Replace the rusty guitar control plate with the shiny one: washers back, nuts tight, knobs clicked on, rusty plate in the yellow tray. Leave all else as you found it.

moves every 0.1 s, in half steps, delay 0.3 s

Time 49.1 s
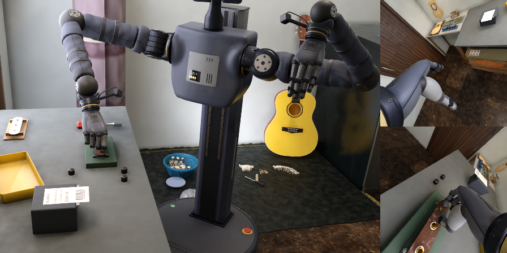C523 R435674592500600500544500410002t517534606i519557608m506545563r490542556l478541551e395586676 L580597556500600500545500589096t515512623i521394624m504394625r487393622l472396602e646601605

R501502502500436500500
R501502502500422500500
R501502502500410500500e514532447
R501502502498398501500
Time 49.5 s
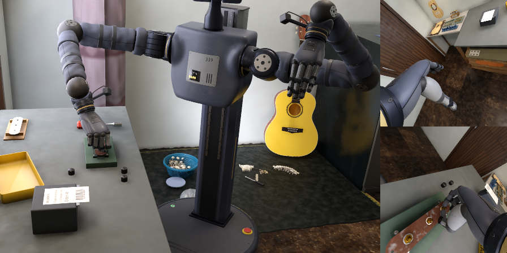C523 R435674592500600501573501431002t517534606i519557608m506545563r490542556l478541551e393596676 L580597556500600500545500589096t515512623i521394624m504394625r487393622l472396602e646601605

R501502502500392500500e534516415
R501502502500392500500
R501502502500392500500e547508414
R499502503501390502500
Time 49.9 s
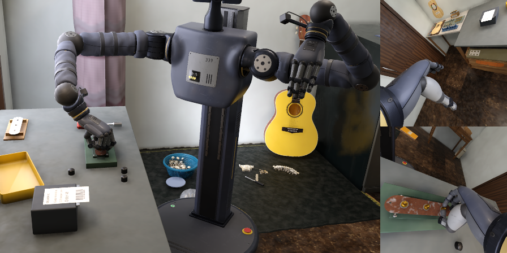C523 R435674592500600500600500506002t517534606i519557608m506545563r490542556l478541551e397605660 L580597555500600500545500589096t515512623i521394624m504394625r487393622l472396602e646600605

R499502503499390503500e549498431
R499502503499392503500e546486442
R499502503499392503500
R497502502499392503500e533482465
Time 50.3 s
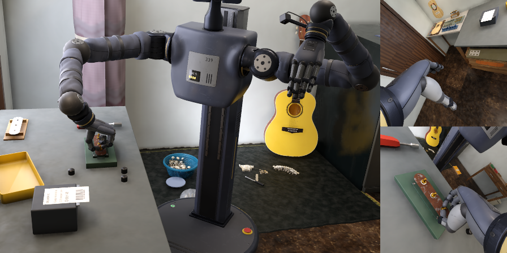C523 R435674592501600500563500578002t517534606i519557608m506545563r490542556l478541551e408606644 L580597555500600500545500589096t515512623i521394624m504394625r487393622l472396602e646601605

R498502501501420502500
R498502501501464502500
hold
hold
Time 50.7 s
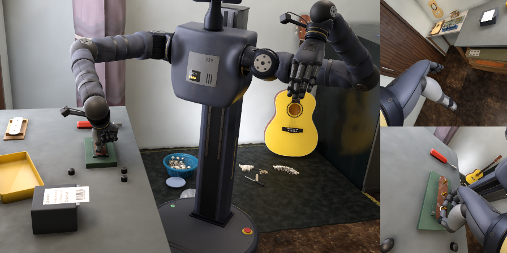C523 R435674593501600500499500600002t518534606i519557607m506545563r490542556l478541551e414603637 L580597555500600500545500589096t515512623i521394624m504394625r487393622l472396602e646601605

Ri501495498m500501499r500501499l500501500
R497502499498506501500t500503498i500497499r500501500
R497502499498518501500t500499500i499500500m500499500r500499500l500499500
R497502499498554501500t500498500i500502500m500499501r500499500l500499500
R499502498498590501500t500496500i500503500e478514521
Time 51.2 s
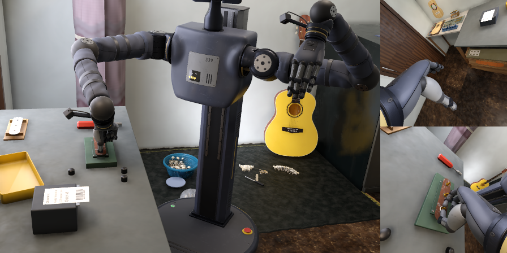C523 R435674593501600501491499600002t518534606i519557607m506545563r490543556l478542551e415602636 L580597555500600500545500589096t515512623i521394624m504394625r487393622l472396602e646601605

R499500498498606501500i500503500
R499498498500608500500t500498500i499503500r500500501e458510550
R499498498500608500500t500501500m500499505r500499504l501498502
R499500498500608500500i499502500m500499507r500499503l501499505e450498571 Le500498500
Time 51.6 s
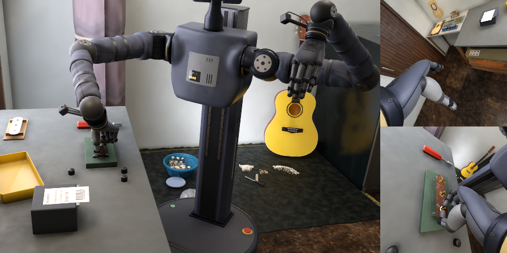C523 R435675593500600500529500596004t518532606i519558607m506544563r490542556l478541551e412605639 L580597555500600500545500589096t515512623i521394624m504394625r487393622l472396602e646601605

R499500498498610501500i500501500m500499507r500499507
R499498498498610501500m500500506l500500503e453490591
R497498499497608499500m500500502l500500502e460484591
R497498499497606499500m500500502r500500502l500500502
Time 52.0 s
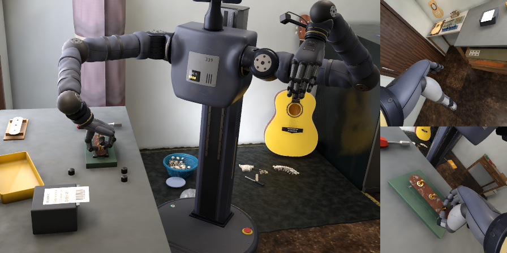C523 R435675592499600501594500534006t518531606i518562608m506543569r490541559l478539554e400606656 L580597555500600500545500589096t515512623i521394624m504394625r487393622l472396602e646600605

R500498500497596499500m500501502r500500502e480470569
R500498500498584501500l500500502
R500500500498574501500
R500500500499560498500e505452511
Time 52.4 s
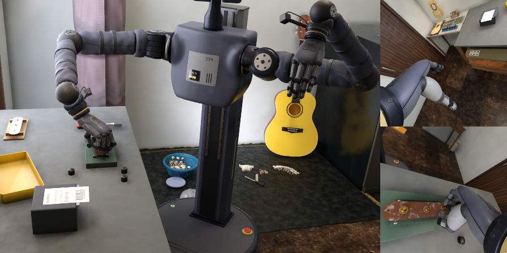C523 R435675592500600501589501455006t518531606i518562608m506543573r490540565l478540557e393601673 L580597556500600500545500589096t515512623i521394624m504394625r487393622l472396602e646601605

R500498500499550498500l501500501
R500498500500546500500e510460494
R501500502500546500500e503488501
R501502502502550499500e494520509
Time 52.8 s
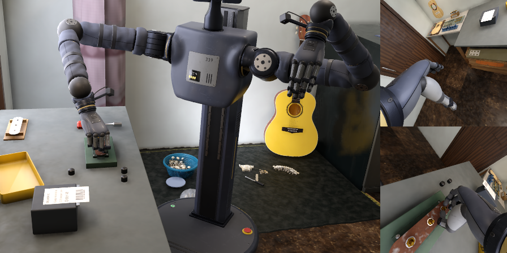C523 R434675592500600500559500419007t518531606i518562608m506544574r490540566l478539559e393593677 L580597556500600500545500589096t515512623i521394624m504394625r487393622l472396602e646600605

R498500501500558500500e488550515
R497500499500564500500e487562513
R496500500498568501500e493562497
R497498499498584501500
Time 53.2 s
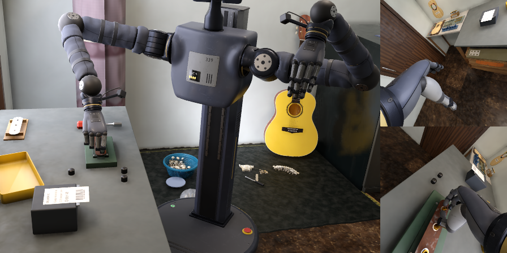C523 R435675592500600501526501404006t517532606i518562608m506544574r490540566l479539559e393590678 L580597555500600500545500589096t515512623i521394624m504394625r487393622l472396602e646600605

R497498499500602500500
R500500500500608500500
R503502501501608502500e537516401
R503502501501608502500e547508397
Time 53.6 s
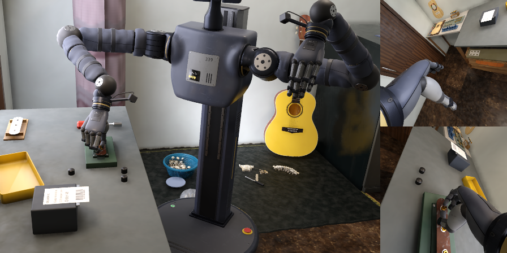C523 R434674592500600500472500404006t517532606i518562608m506544574r490540566l479539560e392602676 L580597556500600500545500589096t515512623i521394624m504394625r487393622l472396602e646601605

R501500502501610502500e546510407
R502500503502610499500e549500420 Le500500500
R504502502503608498500e551470428
R503500501503608501500e556446432
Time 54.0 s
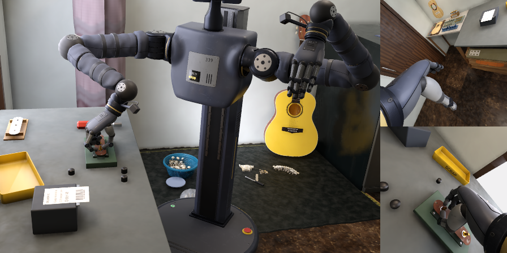C523 R434674592500600499406500465006t517532606i518562608m506544574r490540566l479539560e402607652 L580597556500600500545500589096t515512623i521394624m504394625r487393622l472396602e646600605

R503498501503598501500e551444446
R502498499500558500500
R500498500500518500500
hold
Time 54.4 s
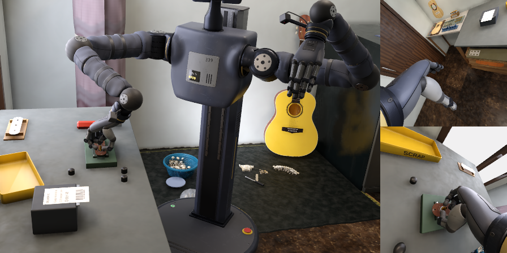C523 R434675593500600499407500537006t517532606i518562608m506544574r490540566l479539560e410601641 L580597556500600500545500589096t515512623i521394624m504394625r487393622l472396602e646600605

hold
R500500500500496500500t500505500i500495500
R500500500500492500500
R500500500500490500500e499490503
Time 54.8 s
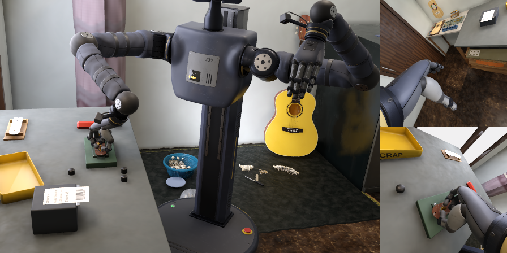C523 R435674593500600500419500559006t517532606i518562608m506544574r490540566l479539560e414597638 L580597556500600500545500589096t515512623i521394624m504394625r487393622l472396602e646600605

R498500501500486500500t500498500i501495500
R498500501500480500500t500499499i500499499
R498502501500472500500t501502498i501497498m500500498r500500499l500500499
R499502498500456500500m500500497r500500497l500500497
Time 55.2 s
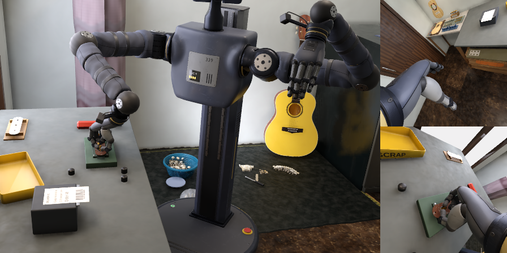C523 R435674593500600500416500554001t517535607i518558608m507544574r490540566l479539560e414596638 L580597555500600500545500589096t515512623i521394624m504394625r487393622l472396602e646600605

R499500498500438500500t500504499i500496499
R497500499500416500500t500504498i500495498m500500497r500500497e478476533
R497500499500400500500t500505498i501494498m500500497r500500497l500500498
R499502498500394500500t500507497i501494497m500500497l501501498e459476563
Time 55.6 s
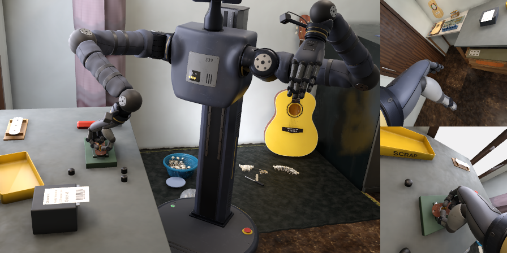C523 R435674593500600500404500528002t518534606i519557607m507544572r490540564l479540558e411594641 L580597556500600500545500589096t515512623i521394624m504394625r487393622l472396602e646600605

R499502498500392500500m500500497r500500497l501501498
R499502498502392499500t501507497m500500497r500500497l500501498e449510591
R500502500502394499500
R500502500500394500500m500500497r499501497l500500498
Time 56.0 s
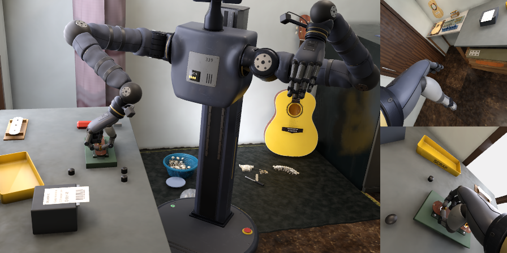C523 R434674592500600500411500454002t517534606i518557608m507544569r491540561l479540555e402589655 L580597556500600500545500589096t515512623i521394624m504394625r487393622l472396602e646600605

R500502500500398500500e480490569
R500502500499418498500m500500497l500501498
R500502500499440498500e502474515
R500502500502452499500m500501498r500502499
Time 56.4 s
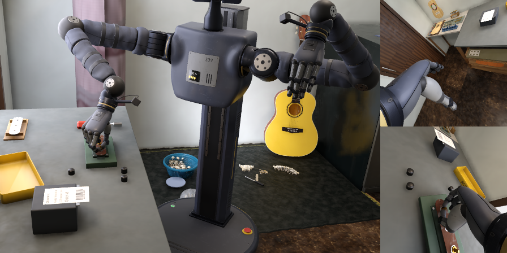C523 R434674592500600501464501407002t517534607i518557608m507544566r490540558l479541553e395591670 L580597556500600500545500589096t515512623i521394624m504394625r487393622l472396602e646600605

R501504502502454499500
R501502502500456500500
R500502500500462500500e506488491
R499502498500468500500
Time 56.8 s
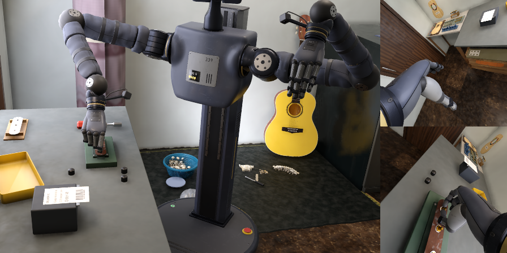C523 R435674592500600501516501401002t517534607i518557608m507544563r490541557l478542551e396584675 L580597556500600500545500589096t515512623i521394624m504394625r487393622l472396602e646600605

R499502498500468500500
R500502500500466500500e478566518
R500502500500466500500
R500502500502464499500
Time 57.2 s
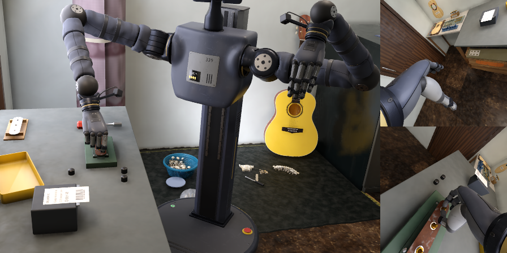C523 R435674592500600500544500410002t517534607i518557608m507545562r490542556l478542551e397582674 L580597556500600500545500589096t515512623i521394624m504394625r487393622l472396602e646600605

R500502500502448499500
R500502500500428500500e502542473
R500502500500414500500
R500502500500402500500
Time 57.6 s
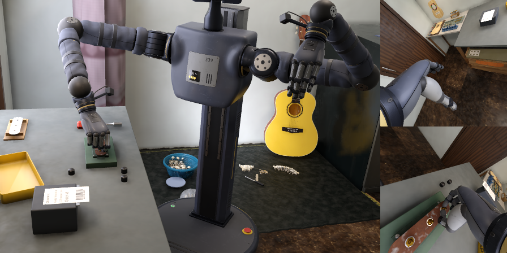C523 R435674592500600500570501429002t518534607i518557608m507545562r490542556l478542551e393597675 L580597556500600500545500589096t515512623i521394624m504394625r487393622l472396602e646600605

R501502502500394500500e531520417
R501502502500392500500
R501502502501390502500e547508409
R501502502501390502500
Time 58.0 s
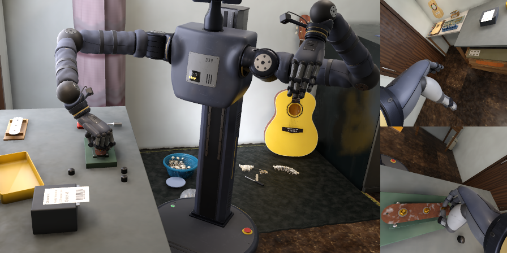C523 R435674592500600500598500479002t518534607i518557608m507545562r490542556l478542551e395603667 L580597556500600500545500589096t515512623i521394624m504394625r487393622l472396602e646600606

R499502503501392502500e550502426
R499502503501392502500
R498502501501390502500e545486448
R498502501501390502500
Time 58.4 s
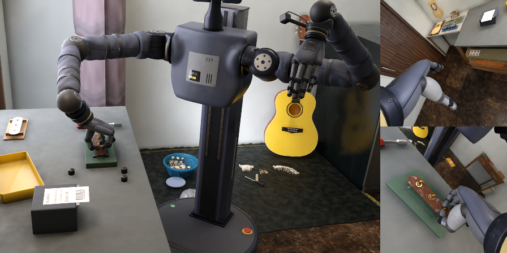C523 R435674592500600499575500566002t518534607i518557608m507545562r490542556l478542551e407605645 L580597555500600500545500589096t515512623i521394624m504394625r487393622l472396602e646600605

R498502501501408502500
R500502500501450502500
hold
R500502500499498503500
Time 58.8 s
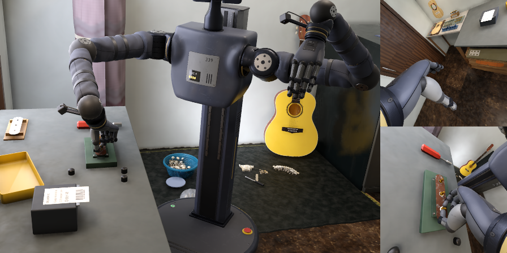C523 R435674593501600500512500599002t518534607i519557608m507545562r490542556l478542551e413603638 L580597556500600500545500589096t515512623i521394624m504394625r487393622l472396602e646600605

hold
R500502500499502503500t500504498i501496499
R500502500499508503500t500501500i500499500
R500502500500528500500t500499500i500501500e498500501
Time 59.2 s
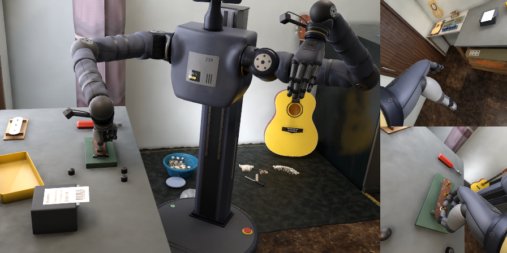C523 R435674593501600500490500599002t518534607i519557608m507545562r490542556l478542551e414602636 L580597556500600500545500589096t515512623i521394624m504394625r487393622l472396602e646600605

R499502498500566500500t500497500i499503500
R499502498499598503500t500496501i499504500e475510525
R499500498498608501500t500497500
R499498498500608500500t500500499i500503500m500499503r500499502l500499501
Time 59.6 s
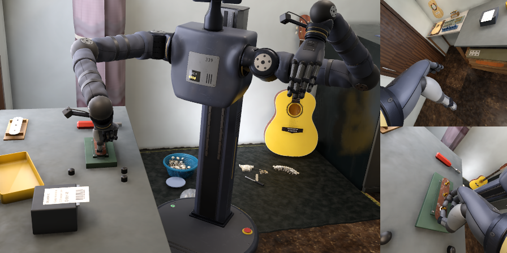C523 R435674593501600500506500600003t518533606i519557608m507545562r490542556l478542551e413603637 L580597556500600500545500589096t515512623i521394624m504394625r487393622l472396602e646600605

R499498498500608500500m500499506r500497503l500498504e452506566
R499498498498608501500t500502500r500498506l500499503e449496577
R497500499500610500500m500500506r500499504l501499505e452490585
R497500499499610498500m500500506r500500503l501499504
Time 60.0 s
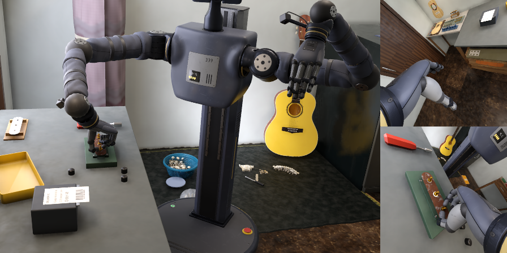C523 R435674592500600500570500572008t518530607i518561608m507545563r490542556l478542551e407605645 L580597555500600500545500589096t515512623i521394624m504394625r487393622l472396602e646600605

R497500499498608501500r500500502l501499504e464480589
R499498498498604501500m500500503r500500502
R500498500497592499500r500500502l500500502
R500498500497582499500m499500501r500500502e493456542
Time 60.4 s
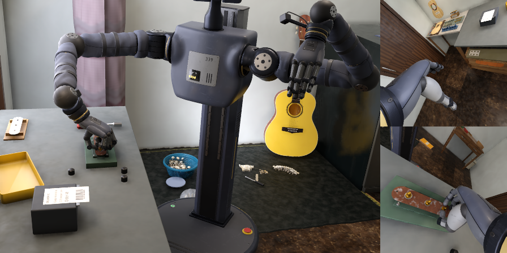C523 R435675592500600501599501486006t518532607i518562608m507544572r490540562l479539557e395603667 L580597555500600500545500589096t515512623i521394624m504394625r487393622l472396602e646600605

R500498500500568500500r500500502
R500498500500554500500
R500500500500544500500
R500500500500542500500e512454493
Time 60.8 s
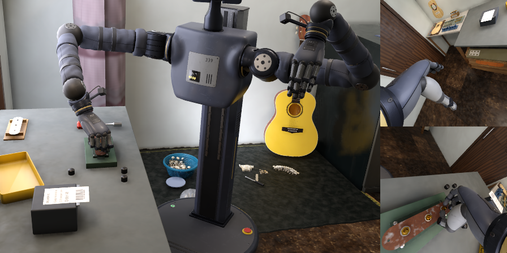C523 R434674592500600500568501427006t518532607i518562608m506544574r490540565l479539560e393594676 L580597556500600500545500589096t515512623i521394624m504394625r487393622l472396602e646600605

R501500502500542500500e507474496
R501500502500544500500e495508508
R498500501500552500500e486544518
R497500499500560500500e484564515
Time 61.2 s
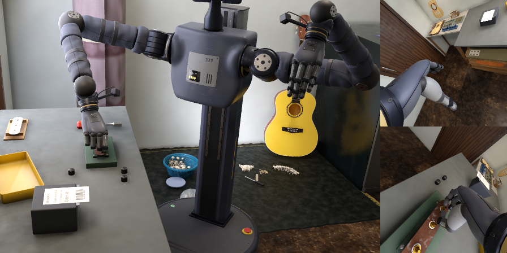C523 R435674592500600501540501408006t518532607i518562608m506544574r490540566l479539560e395585675 L580597556500600500545500589096t515512623i521394624m504394625r487393622l472396602e646600605

R497500499500564500500e489566502
R497500499498580501500e497554481
R498500501498598501500
R500498500500606500500
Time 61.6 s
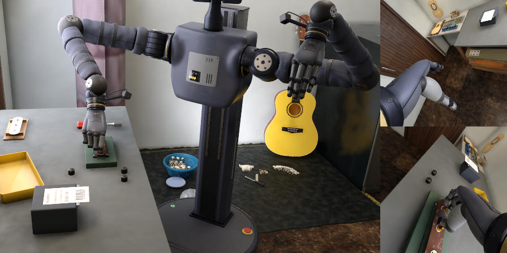C523 R435674592500600501506501400006t518532607i518562608m506544574r490540566l479539560e393594678 L580597556500600500545500589096t515512623i521394624m504394625r487393622l472396602e646600605

R500500500500608500500e533512406
R501500502501608502500e543502400
R501500502501608502500e547504406
R503500501503608501500e548510418
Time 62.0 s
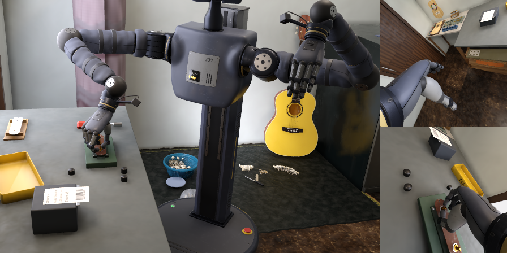C523 R434674592501600500432501426006t518532607i518562608m506544574r490540566l479539560e396603663 L580597556500600500545500589096t515512623i521394624m504394625r487393622l472396602e646600605

R504502502504608500500e550492426
R504502502503608501500e555458433
R503500501501606502500e555444442
R502496499500572500500e537462465
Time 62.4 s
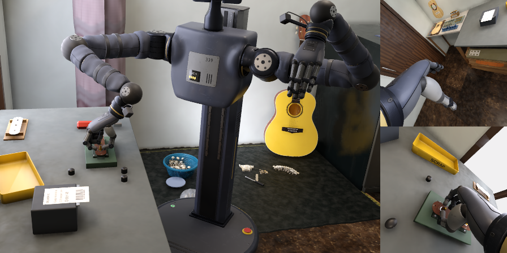C523 R434674592500600499401500490006t518532607i518562608m506544574r490540566l479539560e404605649 L580597556500600500545500589096t515512623i521394624m504394625r487393622l472396602e646600605

R499496498500528500500
hold
hold
R500500500502496499500t500502500i500497500
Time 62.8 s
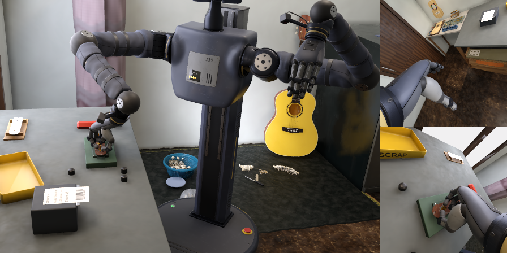C523 R435674593500600499418500557006t518532607i518562608m506544574r490540566l479539560e414596638 L581597555500600500545500589096t515512623i521394624m504394625r487393622l472396602e646600605

R500500500500492500500t499505500i500495500
R500500500500488500500i500495500
R500500500500486500500t500499500i501495500
R498500501500482500500i501495500
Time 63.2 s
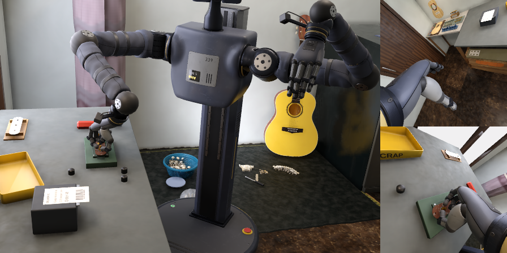C523 R435674593500600500418500558005t518533607i518561608m506544574r490540566l479539560e414596637 L580597555500600500545500589096t515512623i521394624m504394625r487393622l472396602e646600605

R498500501500472500500t500500499i500498499
R500500500500456500500t500503498i500497497m500500498r500501498l500500498e493482511
R500502500500438500500m501500497r500500497l501500497
R499500498500416500500t500505498i501495498
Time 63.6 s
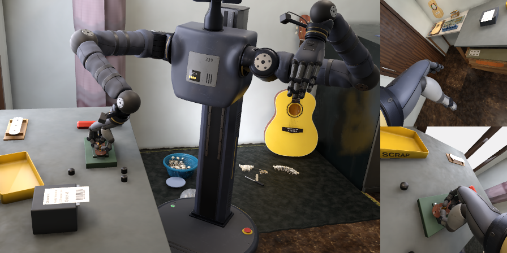C523 R434674593500600500411500546002t518533607i519556609m506544574r490540566l479539560e413595639 L580597556500600500545500589096t515512623i521394624m504394625r487393622l472396602e646600605

R497500499499400498500m500500497r500500497l501501497e465472553
R497500499499394498500t500505498i501494498m500500497r500500497
R500502500500392500500t501507497i501494497m500500497l500500498
R500502500500392500500i501493497m500500497r500500497l500500498e444520594
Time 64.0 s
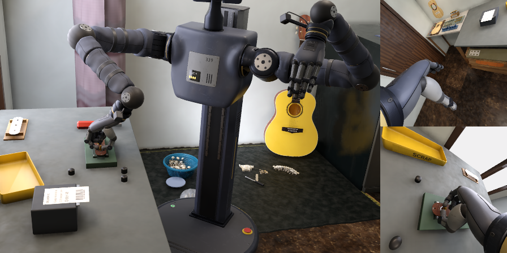C523 R434674593500600500400500503002t518534606i518557608m507544571r490540563l479539557e410591643 L580597555500600500545500589096t515512623i521394624m504394625r487393622l472396602e646600605

R500502500500392500500e446538602
R500502500500394500500m500500497r500501497l500501498
R500502500500400500500
R500502500500418500500m500500497l500501498e492484543
